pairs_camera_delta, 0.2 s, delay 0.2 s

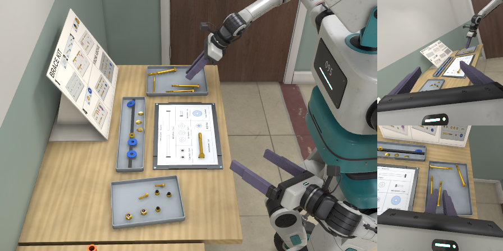R 5 -192 1660, -59 59 55, 4 -66 75, 17. L 162 88 1122, -68 -44 59, 70 -15 69, 128. Camera 1017, 2 -75 -66

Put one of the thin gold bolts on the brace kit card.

R: position x=-1 y=+1 z=+2 rotation rx=+0.0 ry=-0.4 rz=-0.3 | L: position x=+0 y=+0 z=+0
